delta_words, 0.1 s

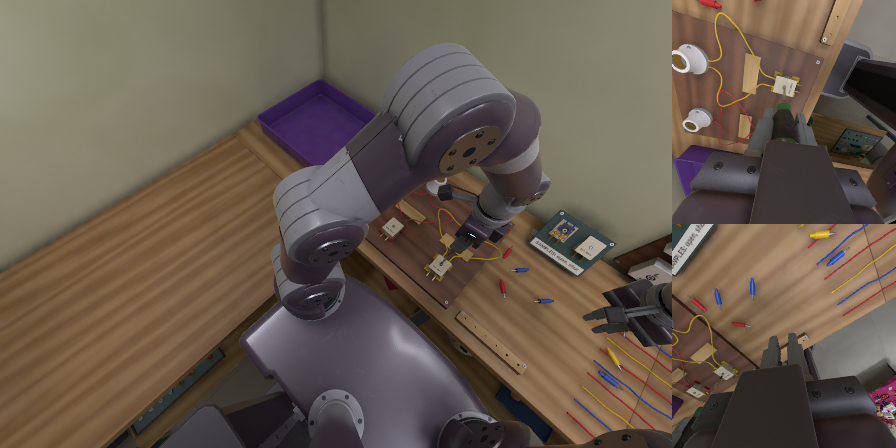R 523 577 93, 0 100 0, 31 0 -95, 14. L 287 572 268, 0 100 1, -66 0 -75, 31. Base. Camera 749, 0 88 48, 100 0 0

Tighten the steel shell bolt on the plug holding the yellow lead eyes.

R right 0 L near 1 ccw 28 close 10 B500500500
